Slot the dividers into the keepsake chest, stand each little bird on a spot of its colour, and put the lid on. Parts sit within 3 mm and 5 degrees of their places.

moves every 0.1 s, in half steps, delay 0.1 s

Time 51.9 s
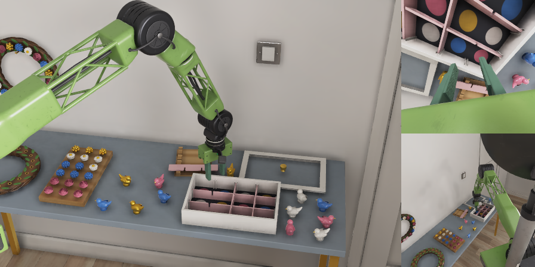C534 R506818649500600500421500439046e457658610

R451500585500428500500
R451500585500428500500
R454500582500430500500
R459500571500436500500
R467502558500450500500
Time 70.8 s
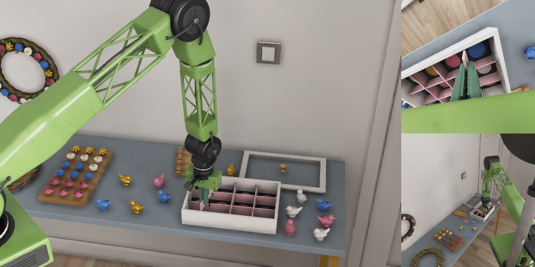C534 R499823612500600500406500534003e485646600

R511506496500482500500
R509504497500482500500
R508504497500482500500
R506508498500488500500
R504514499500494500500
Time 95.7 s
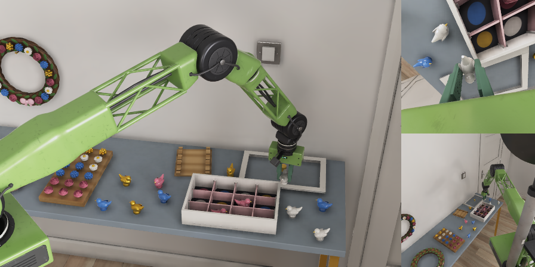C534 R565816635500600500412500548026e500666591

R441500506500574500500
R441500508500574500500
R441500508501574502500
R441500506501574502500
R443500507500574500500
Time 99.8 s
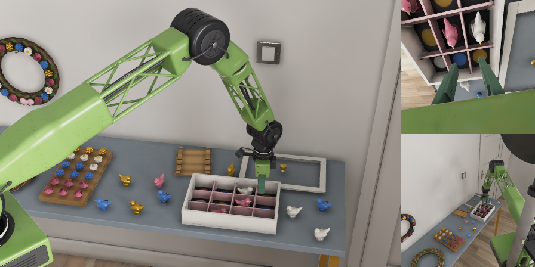C534 R552819623500600500507500600044e500658588

R578500426500482500500
R579498428500482500500
R578500426500484500500
R578502426499484498500
R578500426499484498500
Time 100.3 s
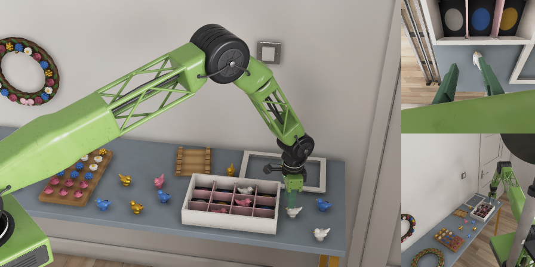C534 R574819604500600500491500600044e511664572

R577500429500484500500
R574500432500484500500
R564502440500486500500
R543508460499490498500
R522512479499494498500
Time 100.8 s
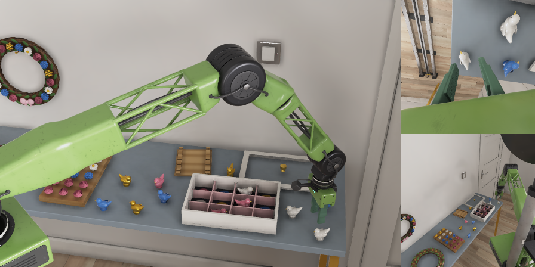C534 R592820587500600500477500597044e519671558

R508508493
hold
hold
hold
R500512500
R502526499
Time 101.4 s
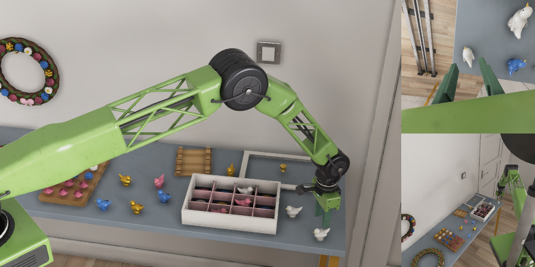C534 R593820586500600500476500597044e520673558

R502544499
R502554499
R502554499
R499548498
R499532498
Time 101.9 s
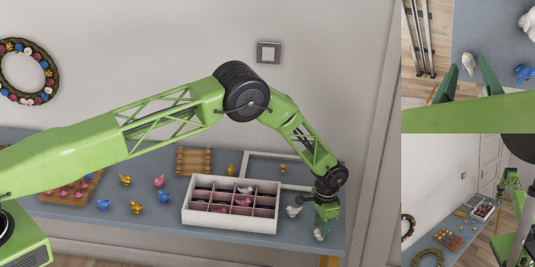C534 R593833586500600499477501597044e522684559

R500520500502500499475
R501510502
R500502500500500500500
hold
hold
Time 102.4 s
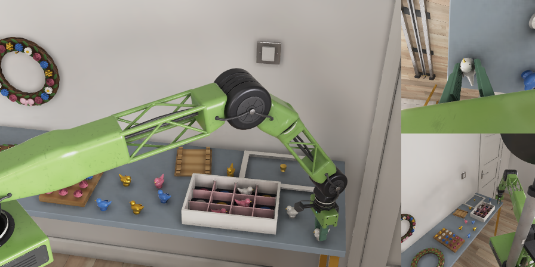C534 R593837586500600500476500597026e523686558

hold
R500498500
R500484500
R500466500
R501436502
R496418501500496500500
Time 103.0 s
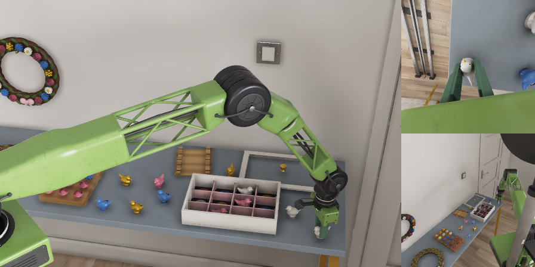C534 R593832586500600500476500597025e522679558

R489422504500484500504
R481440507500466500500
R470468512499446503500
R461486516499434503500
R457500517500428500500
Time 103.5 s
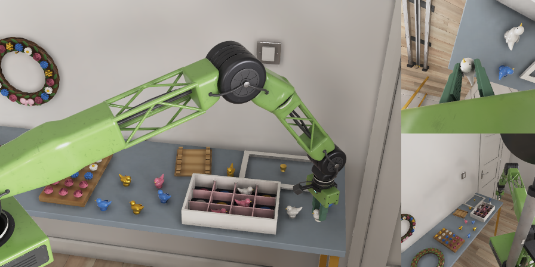C534 R588816588500600500448500585026e517665560

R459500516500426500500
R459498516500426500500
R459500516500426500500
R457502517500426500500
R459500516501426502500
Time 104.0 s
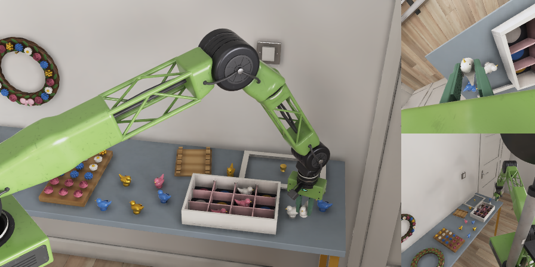C534 R575816593501600500403501525025e513659565

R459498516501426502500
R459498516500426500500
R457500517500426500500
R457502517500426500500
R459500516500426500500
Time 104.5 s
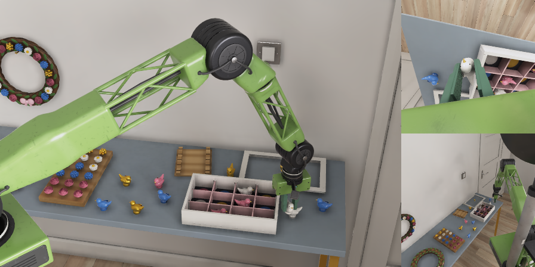C534 R565816597500600500407500463025e509655569

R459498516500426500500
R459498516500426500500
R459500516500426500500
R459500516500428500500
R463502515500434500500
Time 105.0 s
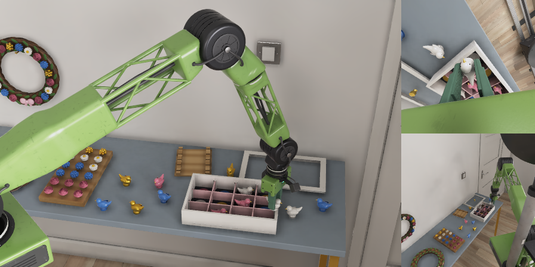C534 R554816601500600500453500412025e505651575

R474508509500454500500
R487514505499474503500
R494512502
R499504503500498500500
hold
